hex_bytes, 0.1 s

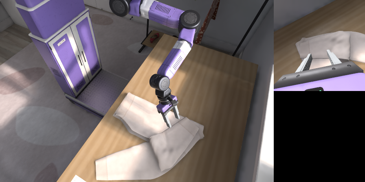R 200 888 420, 35 86 -36, -72 0 -69, 61. Camera 1016, 0 82 57, 100 0 0

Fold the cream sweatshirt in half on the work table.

89C75987B82882C7C0712
